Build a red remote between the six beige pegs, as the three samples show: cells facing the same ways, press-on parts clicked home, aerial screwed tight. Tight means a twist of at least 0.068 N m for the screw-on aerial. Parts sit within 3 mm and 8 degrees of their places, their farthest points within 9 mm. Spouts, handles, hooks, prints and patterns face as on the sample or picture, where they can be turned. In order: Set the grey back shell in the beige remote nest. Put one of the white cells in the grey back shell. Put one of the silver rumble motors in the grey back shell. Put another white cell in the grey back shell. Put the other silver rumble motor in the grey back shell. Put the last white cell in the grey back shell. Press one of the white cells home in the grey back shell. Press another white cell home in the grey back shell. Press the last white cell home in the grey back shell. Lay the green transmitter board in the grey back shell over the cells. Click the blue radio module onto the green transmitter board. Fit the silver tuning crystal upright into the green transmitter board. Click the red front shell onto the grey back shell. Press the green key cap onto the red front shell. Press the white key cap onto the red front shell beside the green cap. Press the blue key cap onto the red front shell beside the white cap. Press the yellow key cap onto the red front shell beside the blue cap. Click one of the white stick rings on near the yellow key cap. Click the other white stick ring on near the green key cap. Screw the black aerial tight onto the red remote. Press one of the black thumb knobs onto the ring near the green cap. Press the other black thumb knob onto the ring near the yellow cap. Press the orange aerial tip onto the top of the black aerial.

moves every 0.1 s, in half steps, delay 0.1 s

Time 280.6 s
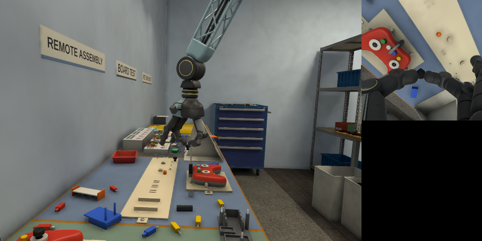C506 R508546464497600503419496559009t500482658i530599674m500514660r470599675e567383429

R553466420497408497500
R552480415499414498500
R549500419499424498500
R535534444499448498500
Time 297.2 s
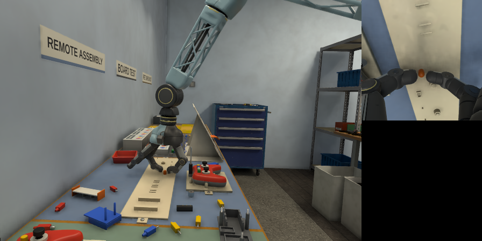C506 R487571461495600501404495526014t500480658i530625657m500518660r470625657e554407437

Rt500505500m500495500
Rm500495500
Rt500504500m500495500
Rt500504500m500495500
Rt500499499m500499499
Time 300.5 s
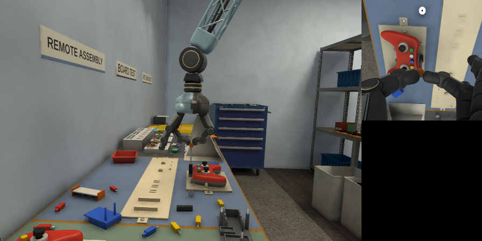C506 R510542448499600500400499506004t500484658i530595676m500512660r470595676e573377428

hold
R500506500499500498500
hold
hold
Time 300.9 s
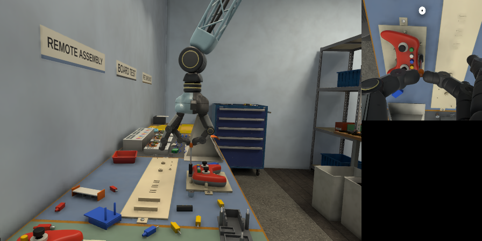C506 R510542448500600500400500506004t500484658i530595676m500512660r470595676e572377429

R502498499
R502490499
R502482501
R500476500
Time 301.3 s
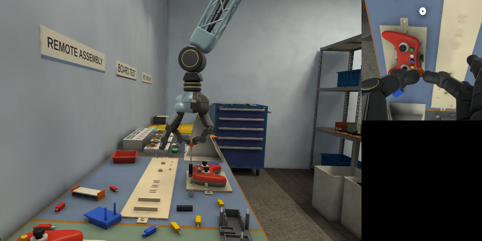C506 R510540448500600500400500506004t500484658i530595676m500512661r470595676e573377428

R500482500
hold
hold
hold
R499502502
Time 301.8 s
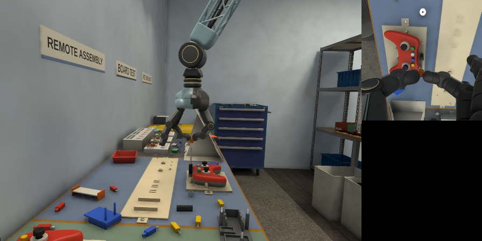C506 R510538448500600500400500506004t500484658i530595676m500512661r470595676e575375428

R498504506e502504509
R498510506e501506511
R501514504
R501514502502498501500
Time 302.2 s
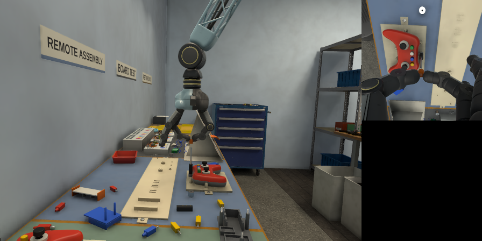C506 R510539449500600500400500506004t500484658i530595676m500512661r470595676e574376430

R499512502
R500510500
R501508498
R501506498
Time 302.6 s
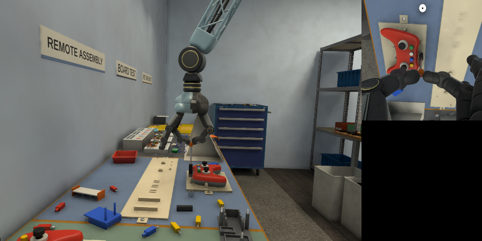C506 R510541450500600500400500505004t500484658i530595676m500512661r470595676e573377430

R500506500
hold
hold
hold
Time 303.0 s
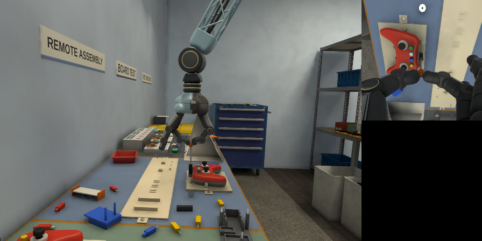C506 R510542450500600501400500505004t500484658i530595676m500512660r470595676e573378430

R502500499
R502496499
R501492498
R501492496
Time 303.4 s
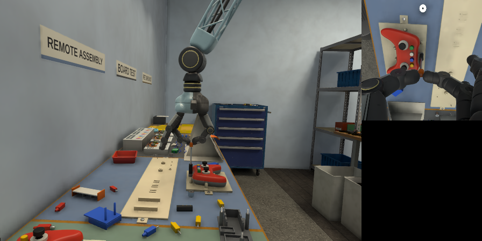C506 R510541449500600501400500505004t500484658i530595676m500512661r470595676e573377429

hold
R501504498
R500506500
R500506500
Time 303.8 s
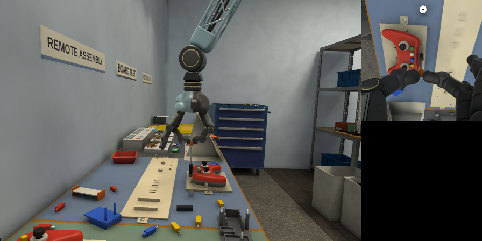C506 R510541449500600501400500505004t500484658i530595676m500512661r470595676e573377429

R500504500
R500504500
R500506500
hold
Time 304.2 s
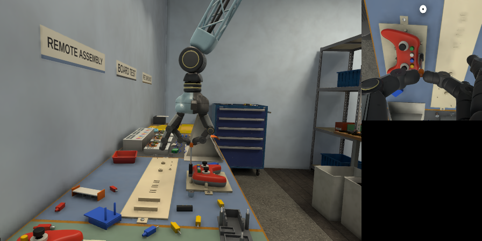C506 R510542449500600501400500505004t500484658i530595676m500512661r470595676e573377429

R500504500
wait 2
R500506500m500480488
R500510500t500514491m500480487
R500512500
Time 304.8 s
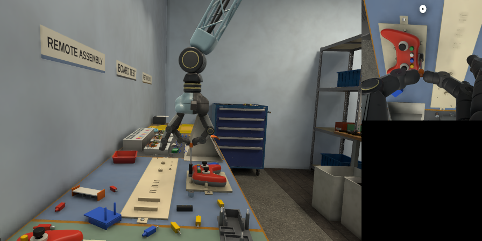C506 R510542449500600501400500505004t500484658i530595676m500512660r470595676e573378429

R502514501
hold
hold
hold
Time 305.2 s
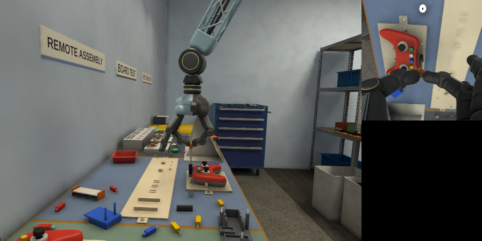C506 R510543449500600501400500505004t500484658i530595676m500512660r470595676e572378429

hold
R502504501t500507496m500489494
R502502501t500501500m500499500
Rt500499500m500501500
R500498500
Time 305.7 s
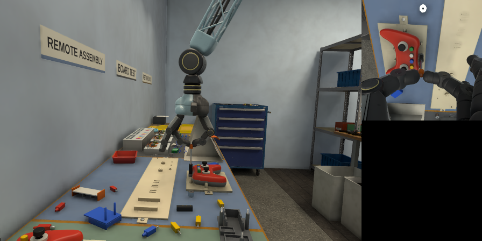C506 R510543449500600501400500505005t500484658i530595676m500512660r470595676e572378430

R500492500t500498500m500502500
R500482500t500498500
R500474500t500496500i500507497m500505500r500507497
R500472500t500497500i500518490m500504500r500516491
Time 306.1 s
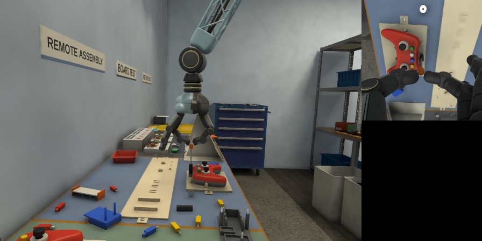C506 R510540449500600501400500505009t500482658i530596676m500515660r470596675e574376429

R500482500i500520488r500517491
R500492500i500518488r500516490
Ri500513490r500514490
Ri500510493r500511491
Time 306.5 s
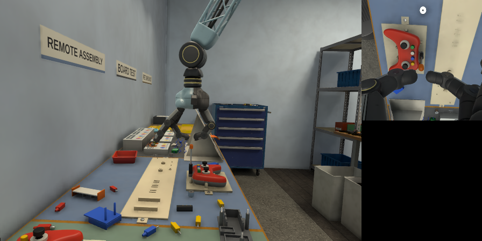C506 R510538449500600501400500505014t500480658i530616664m500518660r470614665e575375428

R500498500r500508493
R500490500i500504497
R500476500
R500462500r500501499
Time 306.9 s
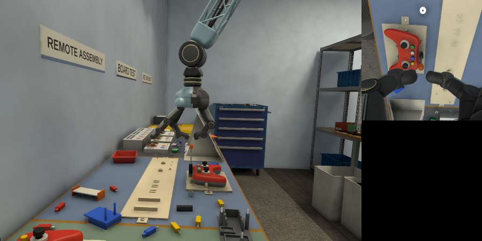C506 R510536449500600501400500505014t500480658i530624657m500518660r470624658e575374428

R500454500
R500454500
R500458500
R502474501
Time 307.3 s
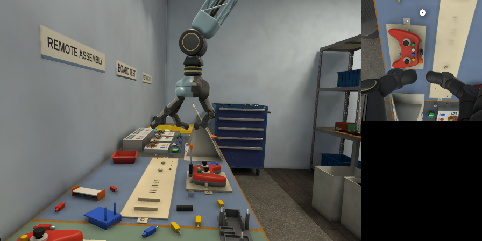C506 R510527449500600501400500505014t500480658i530625657m500518660r470624657e580370426

hold
hold
hold
hold
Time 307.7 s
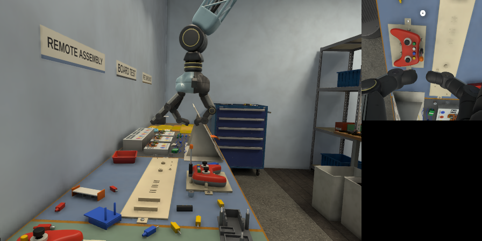C506 R510525449500600501400500505014t500480658i530625657m500518660r470624657e582368425

hold
hold
hold
hold
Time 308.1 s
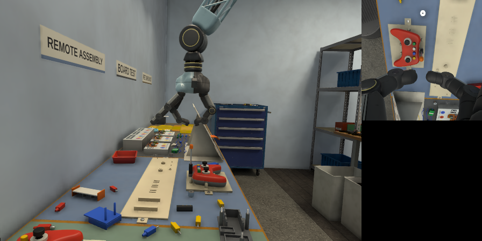C506 R510525449500600501400500505014t500480658i530625657m500518660r470624657e582368425

hold
hold
hold
hold
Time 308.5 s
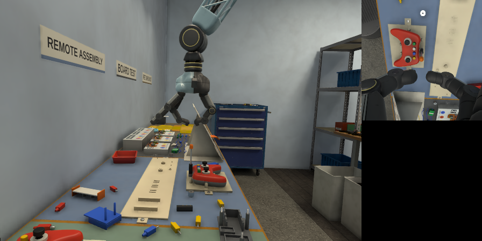C506 R510525449500600501400500505014t500480658i530625657m500518660r470624657e582368425

done
